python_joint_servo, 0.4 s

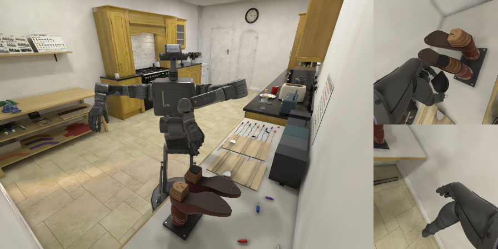R joints 99 108 -81 136 -98 71 -150, 299 -399 325, 0 0 -100, 100 1 0, 96, tips 15 -12 123, 21 106 124, 4 106 125, -13 107 122, -28 104 102. L joints 110 30 -109 107 69 -89 96, 484 146 289, -7 13 -99, -93 -37 2, 30, tips 15 -16 124, 15 -75 125, 6 -45 62, -10 -42 56, -22 -42 51. Torso joints 395. Base. Camera 1195 141 778, -90 -4 -44, -4 100 0
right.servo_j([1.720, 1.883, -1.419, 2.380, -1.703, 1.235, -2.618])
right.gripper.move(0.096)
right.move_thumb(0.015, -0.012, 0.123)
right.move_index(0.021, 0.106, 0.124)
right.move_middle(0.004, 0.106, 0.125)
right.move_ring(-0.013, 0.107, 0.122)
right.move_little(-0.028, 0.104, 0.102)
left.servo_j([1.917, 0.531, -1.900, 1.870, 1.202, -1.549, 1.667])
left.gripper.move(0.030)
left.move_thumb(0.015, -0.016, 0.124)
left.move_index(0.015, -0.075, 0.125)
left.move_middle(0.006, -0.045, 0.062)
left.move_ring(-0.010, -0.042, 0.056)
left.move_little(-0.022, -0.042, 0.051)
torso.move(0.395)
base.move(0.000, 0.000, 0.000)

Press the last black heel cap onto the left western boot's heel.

right.servo_j([1.720, 1.881, -1.419, 2.382, -1.704, 1.236, -2.614])
left.servo_j([1.903, 0.157, -1.870, 1.533, 1.316, -1.657, 1.773])
left.gripper.move(0.015)
left.move_thumb(0.016, -0.026, 0.123)
left.move_index(0.016, -0.065, 0.124)
